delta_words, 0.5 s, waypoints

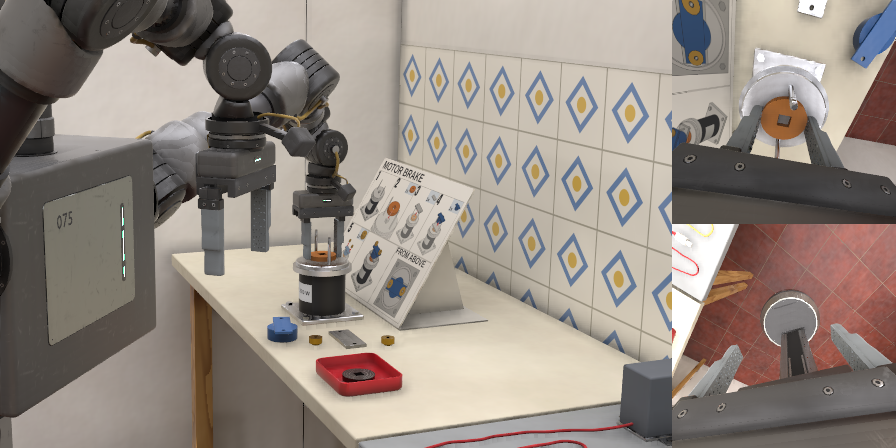R -107 285 1191, 0 100 0, -34 0 -94, 110. L -20 494 2073, 0 100 0, -94 0 -34, 52. Camera 621, 0 21 98, 100 -1 0

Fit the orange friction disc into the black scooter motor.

L right 1 down 5 away 1 open 14
